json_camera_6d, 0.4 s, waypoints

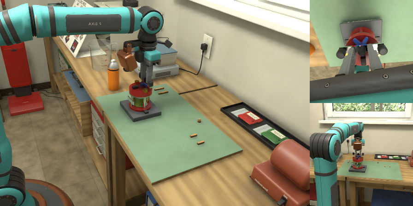R -34 -98 1054, -6 85 52, 58 45 -68, 26. Camera 621, 6 -85 -52
{"arm": {"position": [-0.034, -0.098, 1.054], "rotation": [0.809, -0.262, 0.526, 0.585, 0.449, -0.676], "gripper": 0.026}}

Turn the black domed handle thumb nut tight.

{"arm": {"position": [-0.034, -0.097, 1.054], "rotation": [0.404, -0.452, 0.795, 0.913, 0.255, -0.319], "gripper": 0.026}}
